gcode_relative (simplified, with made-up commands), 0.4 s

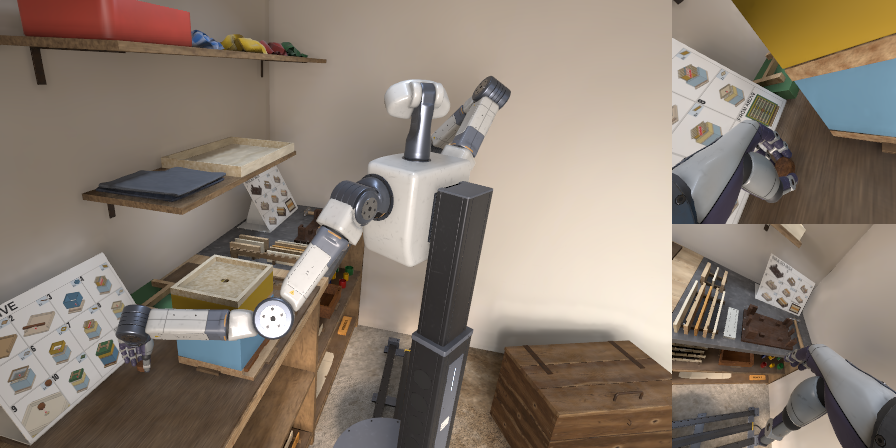R 412 -470 347, 0 0 -100, 100 0 0, 96, tips 15 -12 123, 21 106 124, 4 106 125, -13 107 122, -28 104 102. L 392 666 57, 0 1 -100, -97 25 0, 24, tips 15 -26 124, 21 -62 125, 4 -67 125, -13 -59 122, -28 -62 109. Base. Camera -586 963 835, 65 -67 -36, -70 -71 5

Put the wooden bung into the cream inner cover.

T2 G91 G1 X0.1 Y0.1 Z4.3 A0.0 B0.0 C0.0 S8.8
